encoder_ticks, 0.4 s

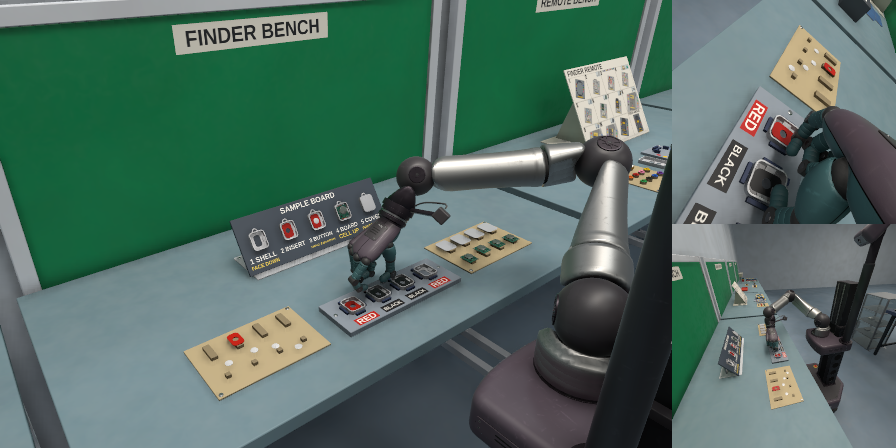R joints 59 68 92 109 -42 57 -47, 441 105 33, 0 0 -100, 2 100 0, 19, tips 17 23 106, 17 71 108, 6 43 71, -10 41 62, -22 39 57. Torso joints 524. Base. Camera -222 682 625, 72 -53 -46, -60 -80 -1
2714,2821,3100,3293,1568,2699,1509,19,17,23,106,17,71,108,6,43,71,-10,41,62,-22,39,57,524,0,0,2048

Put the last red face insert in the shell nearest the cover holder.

2522,2772,3072,3216,1561,2652,1620,19,16,23,106,17,71,108,6,43,74,-10,41,65,-21,39,60,524,0,0,2048
